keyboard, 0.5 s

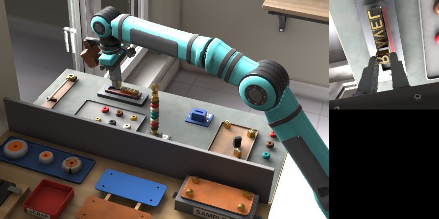R -138 1069 1563, 11 99 -4, -35 0 -94, 19. Base. Camera 1127, 2 60 80, 100 -3 0

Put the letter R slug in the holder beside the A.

> d1 f5 s1 x8
